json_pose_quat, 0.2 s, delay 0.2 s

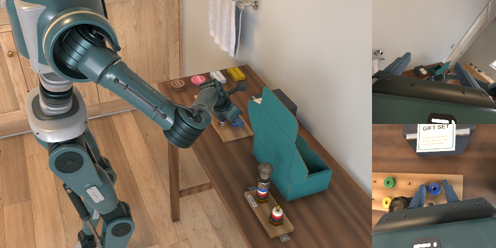R 531 -166 26, 55 14 -83, 22 -98 -2, 43. L 388 209 520, 65 -76 -7, -73 -64 23, 110. Base. Camera -71 -1198 962, 29 72 -63, 93 -38 -1
{"right": {"position": [0.531, -0.166, 0.026], "rotation": [0.041, -0.950, -0.103, -0.291], "gripper": 0.043}, "left": {"position": [0.388, 0.209, 0.520], "rotation": [0.357, 0.696, -0.226, 0.581], "gripper": 0.110}, "base": [0.000, 0.000, 0.000]}

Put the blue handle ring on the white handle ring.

{"right": {"position": [0.530, -0.166, 0.024], "gripper": 0.003}}
